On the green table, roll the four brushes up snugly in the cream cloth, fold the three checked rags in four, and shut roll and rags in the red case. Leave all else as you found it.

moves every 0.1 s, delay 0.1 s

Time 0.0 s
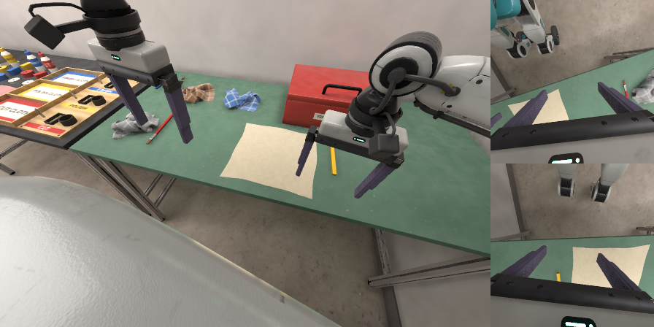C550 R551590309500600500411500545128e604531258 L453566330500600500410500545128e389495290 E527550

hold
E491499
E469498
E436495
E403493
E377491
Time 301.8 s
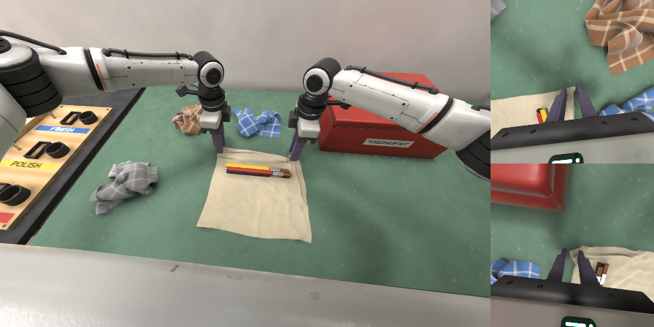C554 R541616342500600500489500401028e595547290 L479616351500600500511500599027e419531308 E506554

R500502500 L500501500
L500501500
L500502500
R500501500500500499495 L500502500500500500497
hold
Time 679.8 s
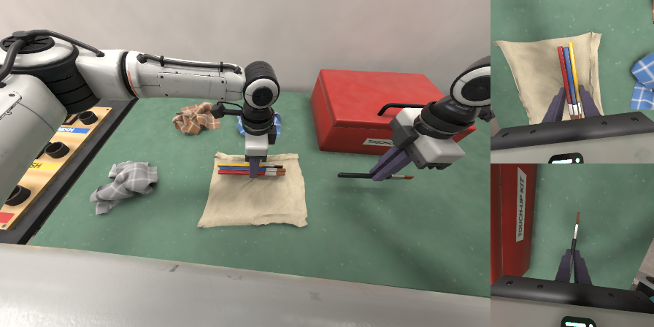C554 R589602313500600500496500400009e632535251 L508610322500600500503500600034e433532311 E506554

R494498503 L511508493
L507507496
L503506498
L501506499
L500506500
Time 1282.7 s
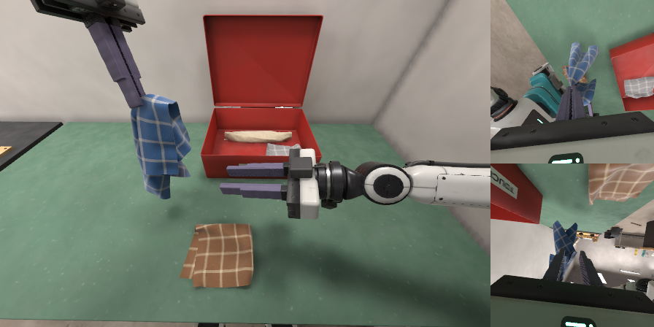C546 R489571308405523519480499402037e623542272 L453538322523589462534529589002e406498283 E500546

R483495504495494507500
R483495503495494507500
R484496503494494507496
R484496503494494506500
R484495503494494506500
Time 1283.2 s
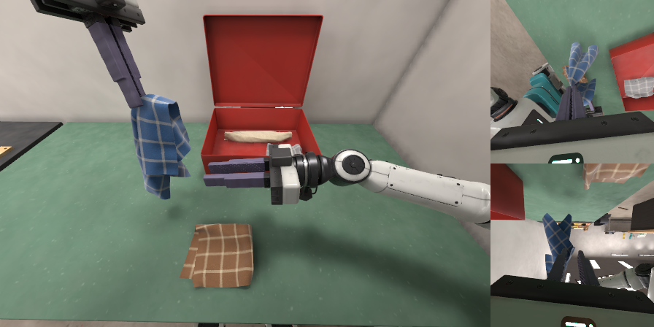C546 R480569310401513505493486401028e615562275 L453538322523589462534529589002e406498283 E500546

R483495503495494507500e479519509
R484496503495495506497e479516508
R486498502497497503500e484510507
R488500500499499501500e490503506
R489500500
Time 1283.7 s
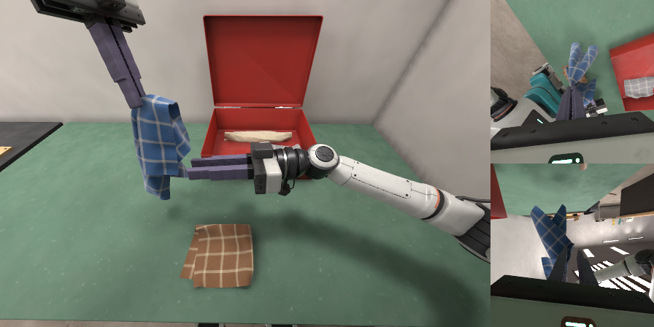C546 R471567311400503494505477403025e604572280 L453538322523589462534529589002e406498283 E500546

R489500500
R488501499
R489500499500500500497
R489500500
R489500500
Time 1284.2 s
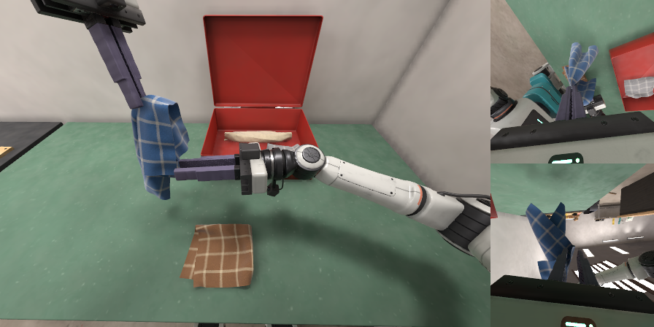C546 R465567311400502494505477403025e600572283 L453538322523589462534529589002e406498283 E500546

R489500499
R490501499
R494501500
hold
hold
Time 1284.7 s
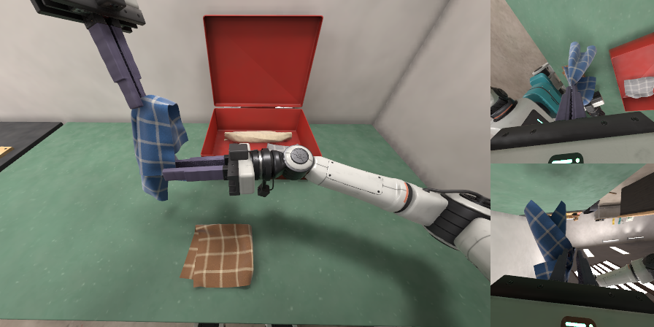C546 R459567310400502494506477403022e596572285 L453538322523589462534529589002e406498283 E500546

hold
hold
hold
hold
hold
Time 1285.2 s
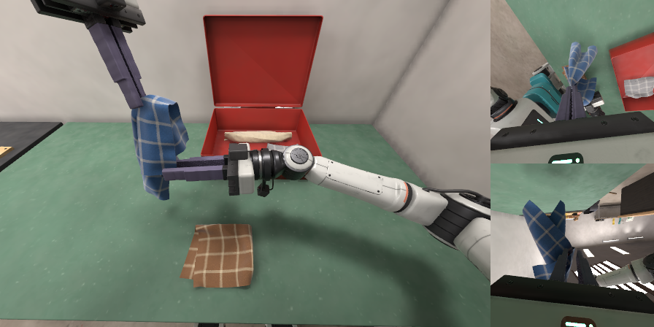C546 R459567310400502494505477403022e596572285 L453538322523589462534529589002e406498283 E500546

hold
hold
hold
hold
hold
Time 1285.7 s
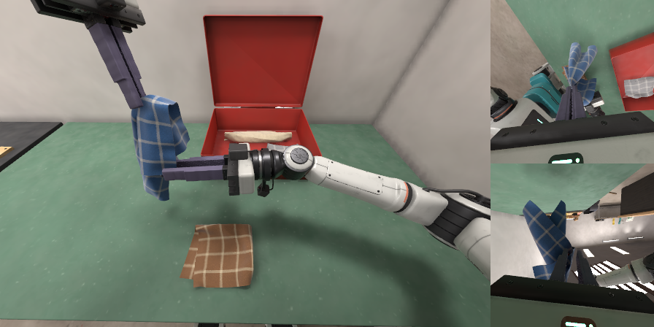C546 R459567310400502494505477403022e596572285 L453538322523589462534529589002e406498283 E500546

hold
hold
hold
hold
hold
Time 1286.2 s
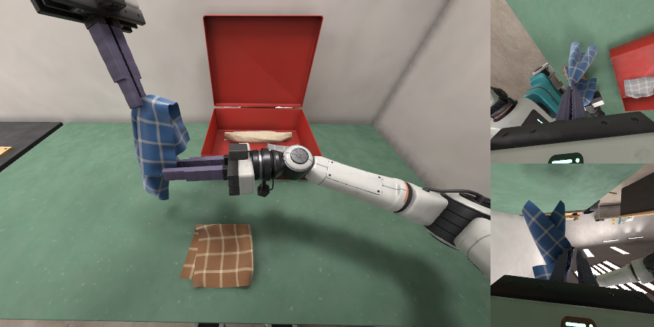C546 R459567310400502494505477403022e596572285 L453538322523589462534529589002e406498283 E500546

hold
hold
R499500500500500500478
hold
R500500500
hold
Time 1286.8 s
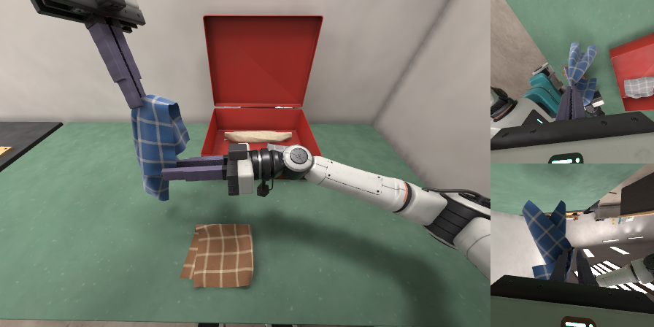C546 R459567310400502494505477403022e595572286 L453538322523589462534529589002e406498283 E500546

hold
hold
hold
hold
hold
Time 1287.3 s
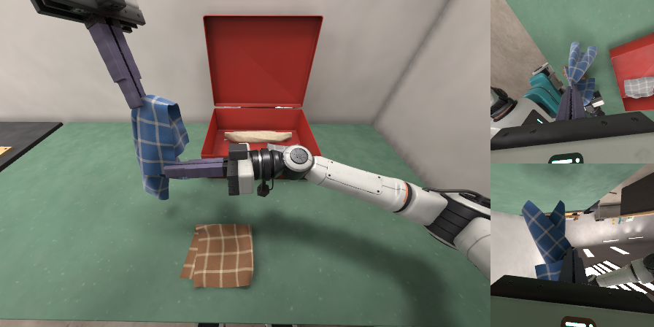C546 R459567310400502494505477403002e596572286 L453538322523589462534529589002e406498283 E500546

hold
hold
hold
hold
R508496501503501499500 L502501500501497497500
R516493502507501498500 L503502500502494494500
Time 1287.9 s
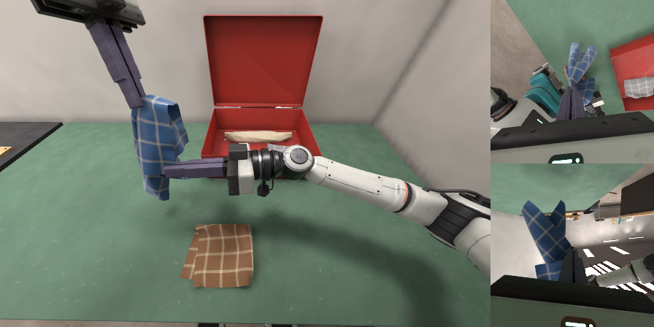C546 R460567310400503494505477403002e596572285 L453538322524589462534529590002e406498283 E500546

R518492502508501498500e517486497 L503501499502493493500
R518492502508501498500 L503501500502493493500
R519492503508501497500 L503501500503493493500
R518492503508501497500 L503501500503493493500
R518492503508501498500 L503501500502493493500
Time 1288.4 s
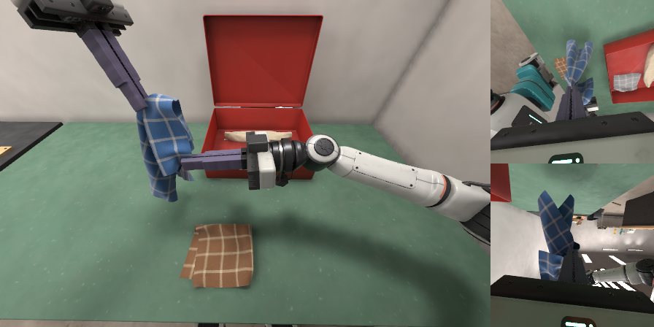C546 R470563312400508498502492400002e605565283 L455539322540587471525521595002e397500278 E500546

R518492503507501498500 L503501501502493493500
R517490504504501495500 L504501501502494493500
R514488503502501493500 L505501501502496493500
R513487503500501492500 L505501501501497493500
R513487504500501492500 L505501501501498493500e492504493
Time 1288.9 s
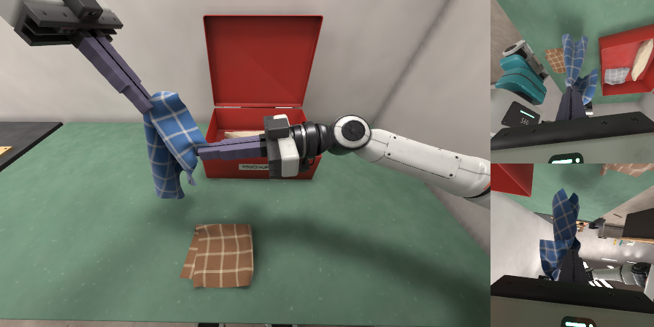C546 R479557314401517501499500400002e612556281 L458539323554582479517514597002e389504273 E500546

R514487504500501491500e507468500 L505501501502498493500
R514486504500501491500 L506500501502497494500
R514486504500501492500 L506501500502497494500
R514487504500502492500 L505501501502497493500e489513495
R514486504500502492500 L505501501502497493500e490514497
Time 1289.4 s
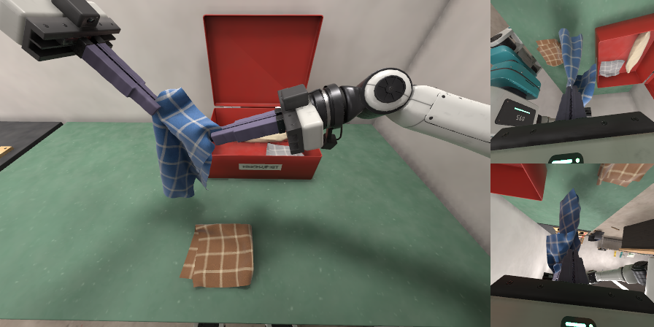C546 R486549316405532503497500400002e616541280 L461540323564575484514509599002e384507270 E500546

R513486504500501492500 L505501501501498493500e491513496
R512485504500501491500 L508501501501498493500
R510485504501501489500 L511501501501498494500
R509484504502500489500 L512500501502498494500
R509484504502500489500 L512500501502498493500
